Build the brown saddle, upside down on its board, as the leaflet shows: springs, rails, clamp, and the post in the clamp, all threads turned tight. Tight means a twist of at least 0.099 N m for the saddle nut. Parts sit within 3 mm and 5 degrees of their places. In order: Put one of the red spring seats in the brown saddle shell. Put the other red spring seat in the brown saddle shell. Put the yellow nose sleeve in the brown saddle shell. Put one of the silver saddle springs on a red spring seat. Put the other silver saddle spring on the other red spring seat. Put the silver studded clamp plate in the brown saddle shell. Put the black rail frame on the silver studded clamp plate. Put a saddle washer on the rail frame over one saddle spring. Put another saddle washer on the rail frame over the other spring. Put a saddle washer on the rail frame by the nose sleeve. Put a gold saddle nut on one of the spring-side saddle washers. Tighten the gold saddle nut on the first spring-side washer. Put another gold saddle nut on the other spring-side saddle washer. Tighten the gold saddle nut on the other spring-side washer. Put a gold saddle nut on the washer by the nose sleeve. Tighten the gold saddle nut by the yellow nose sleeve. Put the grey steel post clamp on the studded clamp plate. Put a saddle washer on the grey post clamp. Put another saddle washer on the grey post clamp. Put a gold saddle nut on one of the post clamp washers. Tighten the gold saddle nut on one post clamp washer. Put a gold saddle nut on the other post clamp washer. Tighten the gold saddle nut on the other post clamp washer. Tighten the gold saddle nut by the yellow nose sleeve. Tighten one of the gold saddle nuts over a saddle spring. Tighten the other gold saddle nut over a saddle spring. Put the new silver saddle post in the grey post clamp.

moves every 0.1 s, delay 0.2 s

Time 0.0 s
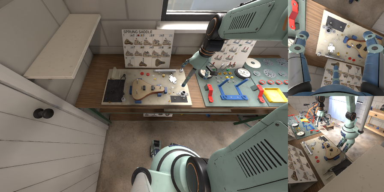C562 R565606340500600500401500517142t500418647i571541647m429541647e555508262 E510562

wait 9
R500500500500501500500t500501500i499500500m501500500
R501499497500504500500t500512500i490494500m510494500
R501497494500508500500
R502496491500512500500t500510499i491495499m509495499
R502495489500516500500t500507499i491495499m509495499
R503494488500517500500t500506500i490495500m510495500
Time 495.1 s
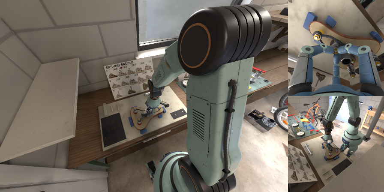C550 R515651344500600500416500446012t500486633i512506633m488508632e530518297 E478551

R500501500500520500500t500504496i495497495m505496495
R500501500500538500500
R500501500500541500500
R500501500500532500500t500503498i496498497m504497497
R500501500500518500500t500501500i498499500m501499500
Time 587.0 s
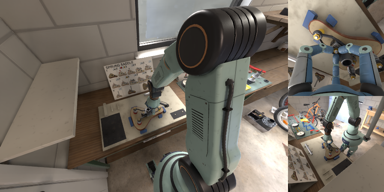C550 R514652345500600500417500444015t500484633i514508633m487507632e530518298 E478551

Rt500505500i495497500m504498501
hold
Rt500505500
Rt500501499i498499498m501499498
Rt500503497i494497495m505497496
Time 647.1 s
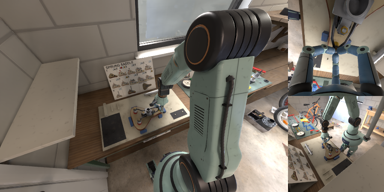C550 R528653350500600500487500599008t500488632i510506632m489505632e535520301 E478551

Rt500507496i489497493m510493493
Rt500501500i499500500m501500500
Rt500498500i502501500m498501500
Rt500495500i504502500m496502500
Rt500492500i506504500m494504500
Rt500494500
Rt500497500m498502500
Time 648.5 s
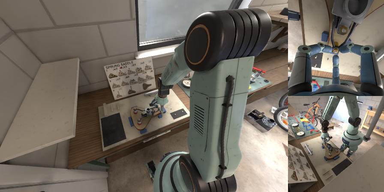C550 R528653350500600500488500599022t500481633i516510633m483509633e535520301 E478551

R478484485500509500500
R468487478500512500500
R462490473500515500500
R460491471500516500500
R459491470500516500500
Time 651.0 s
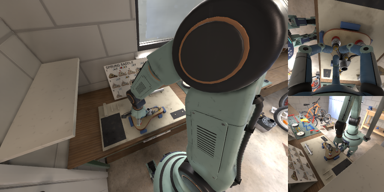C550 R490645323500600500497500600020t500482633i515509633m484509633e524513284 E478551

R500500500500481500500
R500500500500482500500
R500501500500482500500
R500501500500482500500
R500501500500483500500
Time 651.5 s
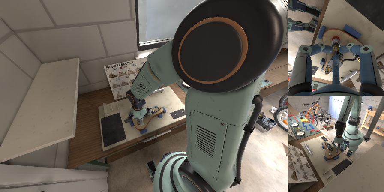C550 R490646323500600501462499593020t500482633i515509633m484509633e524513284 E478551

R500502500500486500500
R500506500500492500500
R500509500500497500500
R500507500
hold
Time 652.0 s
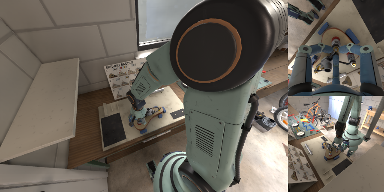C550 R490647323500600501438499579020t500482633i515509633m484509633e523514285 E478551

R501500500500500500500
Rt500505500i496498500m504498500
R500500500
Ri496497500m504498500
Rt500504500i496497500m504497500
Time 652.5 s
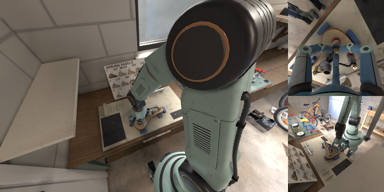C550 R490649323500600500438500578019t500483633i515508633m485509633e523515287 E478551

Rt500504500i500500499m504497500
Rt500499500m504497500
Rt500502498i496498497m503498497
Rt500503497i493496497m504498496
Ri494496498
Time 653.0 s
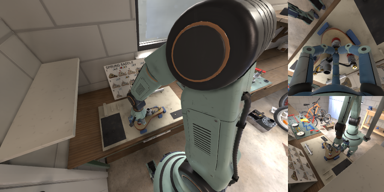C550 R490649323500600501438500578009t500487633i512507632m490505633e523515286 E478551

hold
Rt500503499
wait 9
R500501500500504500500
R500501500500509500500
R500501500500511500500
R500501500500511500500i494496496m504498497
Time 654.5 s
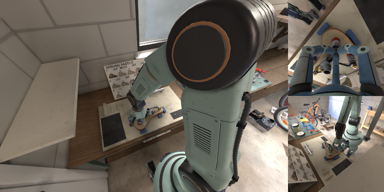C550 R490649323500600500440500580008t500488632i511506633m490506632e523515286 E478551

R500502500500510500500t500504498m505497497
R500502500500511500500t500505497i493496495m506496496
R500501500500511500500i492496495m506495496
R500502500500511500500t500506496i490495494m507494495
R500502500500511500500
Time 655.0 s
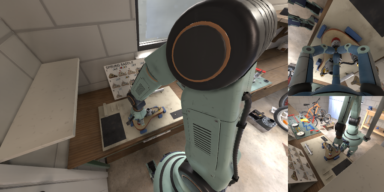C550 R490649323500600500454499589009t500488632i512505633m490507632e523515286 E478551

R500502500500511500500t500507495i488495492m508493493
R500502500500511500500
R500502500500510500500t500508494i486495491m509491492
R500502500500508500500
R500502500500506499500t500510494i485496490m510489491
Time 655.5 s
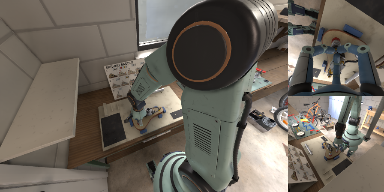C550 R490648323500600501475499597009t500487632i513504633m491508632e523514286 E478551

R500502500500504499500i484496489
R500502500500504500500t500511493i483496488m511488489
R500502501500504500500
R500502501499504500500i481495487m512487488
R500502500500504500500t500512492i480495486m512486487
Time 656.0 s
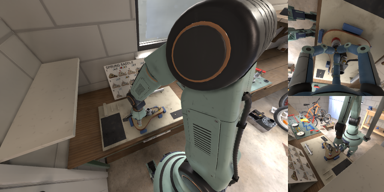C550 R490648323500600501485499599010t500487632i513504633m491508633e523515286 E478551

R500502500500504500500
R500502500500504500500t500513491i479495485m513485486
R500502501500504500500
R500502501500504500500t500514490i478495483m514484484
R500502500500504500500
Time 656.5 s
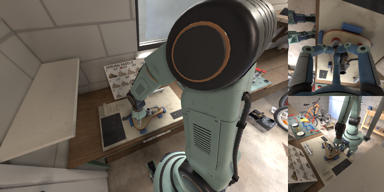C550 R490648323500600500492500600010t500488632i513504633m491508633e523515286 E478551

R500502500500507500500i477495482m515484484
R500502501500509500500
R500502501500508500500
R500502500500506500500
R500502500500504500500
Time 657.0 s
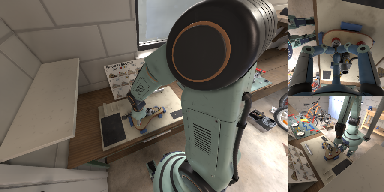C550 R490648323500600500502500600009t500488632i513504633m490507632e523515286 E478551

R500502500500504500500i476496482m515483483
R500502500500504500500
R500502501500504500500
R501502500500507500500
R501502500500509500500
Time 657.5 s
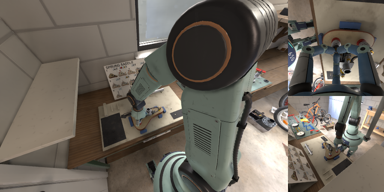C550 R490648323500600501510500600009t500488632i512505633m490507632e523514286 E478551

R500502500500510499500
R500502500500511499500
R500502500500511500500
R501502500500511500500i479494484m515484484
R501502500500511500500
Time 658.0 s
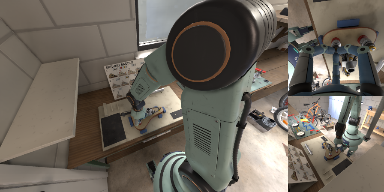C550 R490648323500600501526499596008t500488632i510506632m490506632e523515286 E478551

R500502500499510500500
R500502500499511500500
R500502500500511500500
R500502500500508500500
R500500500500498500500
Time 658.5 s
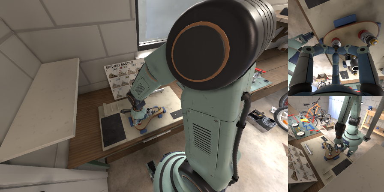C550 R490648323500600500545500589008t500488632i510506632m490505632e523515286 E478551

hold
Rt501514489i481492484
hold
hold
R500500500500504500500
R500500500500507500500
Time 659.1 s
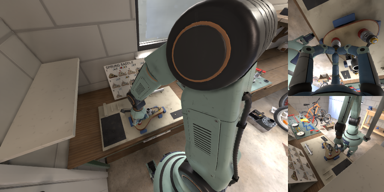C550 R490648323500600500546500589007t500488632i509507632m489504632e523515286 E478551

R500500500500505500500m516487483
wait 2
R500500500500501500500t500508495i490495493m509493493
Rt500499500i499500500m501500500
Rt500498500i502501500m498501500
Rt500495500i504502500m496502500
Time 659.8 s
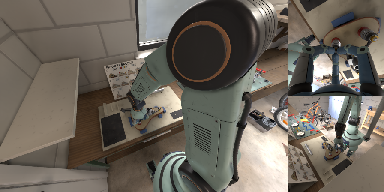C550 R490648323500600500552500586007t500488632i510506632m489504632e523515286 E478551

Rt500494500i507504500m493504500
Ri506503500m495504500
hold
hold
Rm500501500
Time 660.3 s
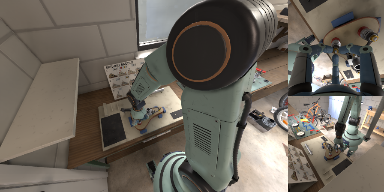C550 R490648323500600500552500585020t500482632i515509633m484507632e523515286 E478551

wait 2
R499494503500498500500
R497489506500495500500i500499500
R495490513500490500500t500503499i497498498m503498498
R493494519500485500500t500501500i500499500m501500500
R491497522500482500500t500502499i497499499m503499499
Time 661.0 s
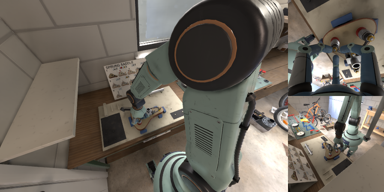C550 R490647324500600500550500586022t500481632i517510633m484509632e524514285 E478551

R491497523500481500500t500499501i500500501m499501501
R491496523500481500500
R491496523500482500500
R491497523500482500500
R492499521500483500500
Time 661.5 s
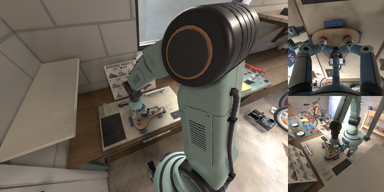C550 R485643336500600500519500598019t500482633i515509632m485509632e521517290 E478551

R495504514501489500500
R497509507501494500500
hold
R500502501500499500500
hold
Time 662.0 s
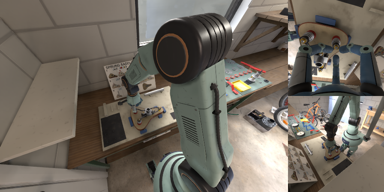C550 R482644345500600500494500600020t500482633i515509633m484509632e518521296 E478551

hold
R500504500500498500500
R500507500500496500500
R500509500
R500509500
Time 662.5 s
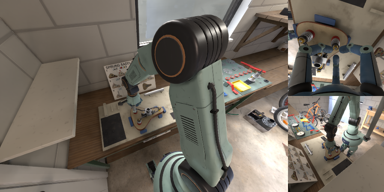C550 R482645345500600500492500600020t500482633i515509633m484509632e518521297 E478551

hold
R500502500
hold
Rt500505500i496498500m504497500
hold
Rt500505500i496497500m504497500
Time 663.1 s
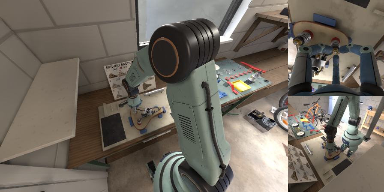C550 R482649345501600500489500599020t500482633i515509633m484509632e516523298 E478551

Rt500505500i496497500m504498500
R500500500t500499499i496497500m504498500
Ri499500500m504498500
Rt500504497i496498497m504498497
Ri495497496m504498496
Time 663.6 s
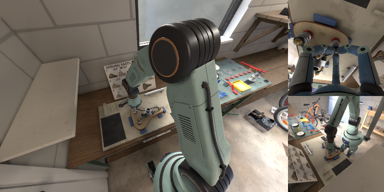C550 R482648345500600500489500599009t500486633i510506633m489506633e517523298 E478551

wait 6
Rm504498498
hold
hold
hold
hold
hold
R500501500500504500500
R500501500500509500500
R500501500500511500500
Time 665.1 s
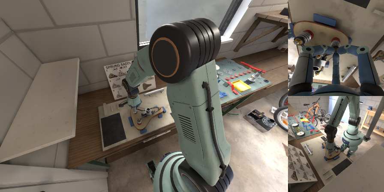C550 R482648345500600500490500599008t500488632i510506633m490506632e517522298 E478551

R500501500500511500500
R500501500500511500500t500505497i493498495m504497497
R500501500500510500500i492498495m505496497
R500501500500510500500t500506496i491497494m505495496
R500501501500511500500i490497493m506494495
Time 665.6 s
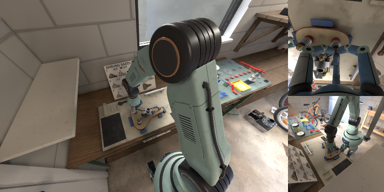C550 R482648345500600500508500600008t500488632i511505633m490507633e517522298 E478551

R500501501500511500500
R500501501500511500500t500508495i488497492m507493493
R500502501500508500500i487497492m508492493
R500502501500505500500
R500501501500504500500t500509494i486497490m509491492
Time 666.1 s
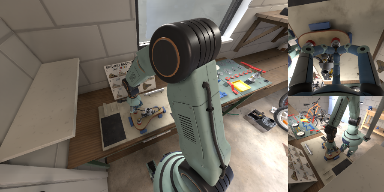C550 R482648345500600500528500596009t500487632i511505633m490508633e517522298 E478551

R500502501500504500500t500510494i485496490m510490491
R500502501500504500500t500510493i484496489
R500502501500504500500t500511493m511489490
R500502501500504500500t500511492i482496487m512488489
R500502501500504500500
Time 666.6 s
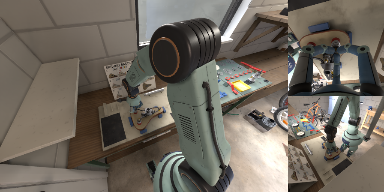C550 R482648345500600500534500594009t500488632i511505633m490508633e517522298 E478551

R500502501500504500500t500512492i481496487m513487488
R500502501500504500500t500513491i480495486m513486487
R500502501500504500500
R500502501500504500500t500514490i479495484m514485486
R500502501500504500500m515485485
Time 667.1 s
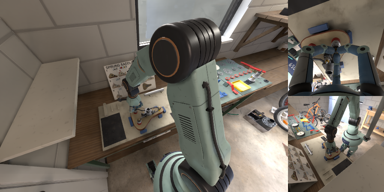C550 R482648345500600500541500591009t500488632i511505633m490509633e517522298 E478551

R500502501500504500500t500515489i478495483m515484484
R500502501500504500500
R500502501500504500500
R500502501500504500500
R500502501500504500500
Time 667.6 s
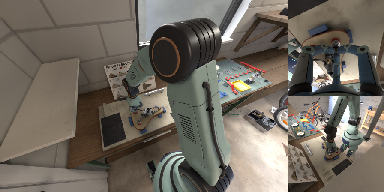C550 R482648345500600500546500589009t500488632i511505633m490509633e517522298 E478551

R500502501500505500500i477495482m515483483
R500502501500505500500
R500502500500504500500
R500502500500504500500
R500502500500504500500
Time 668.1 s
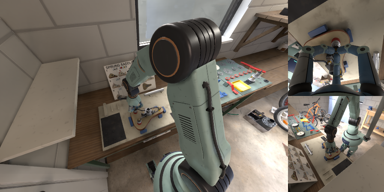C550 R482648345500600500552500585009t500488632i511506633m490509633e517522298 E478551

R500502500500504500500
R500502500500507500500
R500502500500510500500
R500502500500511499500i478495483m515482483
R500502500500511499500
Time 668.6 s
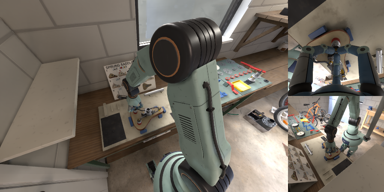C550 R481648345499600500561500579009t500488632i510507633m490509633e517522298 E478551

R500502500500511500500
R500502500500511500500
R500502500500511500500
R500502500500510500500
R500502501500510500500
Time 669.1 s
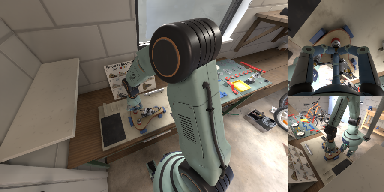C550 R482648345500600500576500566008t500488632i509507633m489506632e517522298 E478551

R500502501500511500500t500515488m515486485
R500502500500511500500
R500502500500511500500i481492484
R500502500500511500500
R500502500500511500500
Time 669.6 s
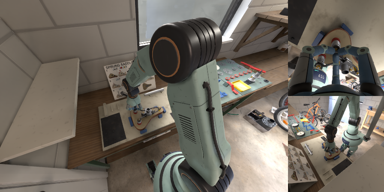C550 R482648345500600500586500552008t500488632i508509632m489506632e517522298 E478551

R500502500500508500500
R500502500500505500500
R500502500500504500500i481491484m516487485
R500502500500504500500
R500502500500505500500
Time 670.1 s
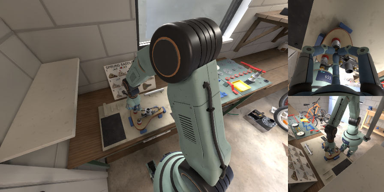C550 R482648345500600500593500537008t500488632i508509632m489506632e517522298 E478551

R500500500500499500500
Ri482490484m516487486
hold
hold
hold
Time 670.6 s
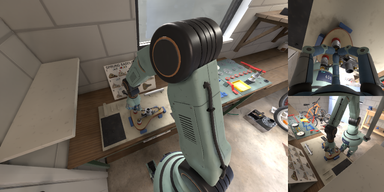C550 R482648345500600500593500537008t500488632i508509632m489506632e517522298 E478551

R500500500500504500500
R500500500500507500500
R500500500500505500500t500515487i482489484m516488485
hold
hold
Rt500508494i490494493m509494494
